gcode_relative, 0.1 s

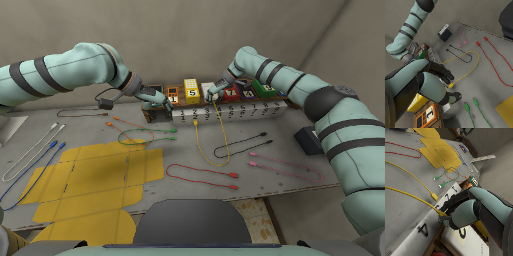R 566 -99 128, 0 0 -100, -20 98 0, 7, tips 14 28 104, 22 47 105, 7 48 105. L 406 107 217, 0 0 -100, -16 99 0, 29, tips 13 -19 104, 20 -60 105, 6 -60 105. Base. Head 0 48. Camera 120 0 538, 59 0 -81, 0 -100 0

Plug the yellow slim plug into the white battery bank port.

T1 G91 G1 X0.8 Y-0.2 Z-0.4 A0.0 B0.1 C0.2 S0.0
T2 G91 G1 X0.0 Y0.0 Z0.0 A0.0 B0.0 C0.0 S28.8
